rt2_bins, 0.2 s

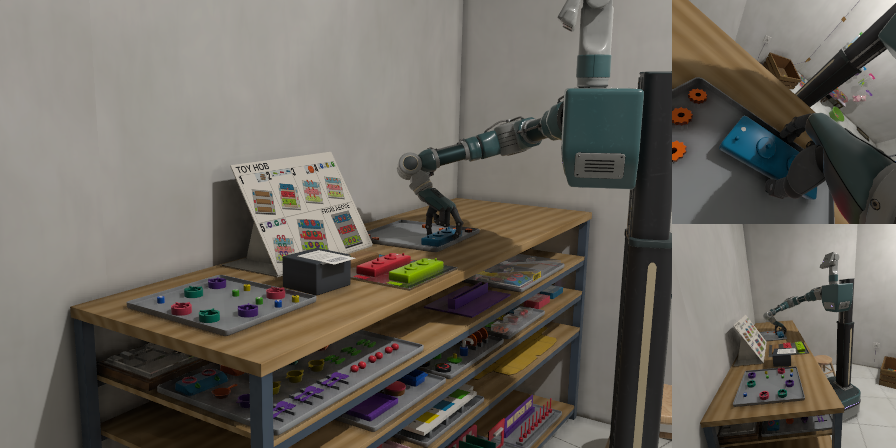R 430 -326 27, -2 0 -100, -96 28 2, 69, tips 15 5 125, 24 88 125, 6 88 125, -10 40 66, -21 39 59. Base. Camera 139 1825 484, 27 -94 -20, -96 -28 0

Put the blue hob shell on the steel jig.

0 128 128 128 128 128 128 81 128 130 128 128 126 128 128 125 128 128 128 128 128 128 128 128 128 128
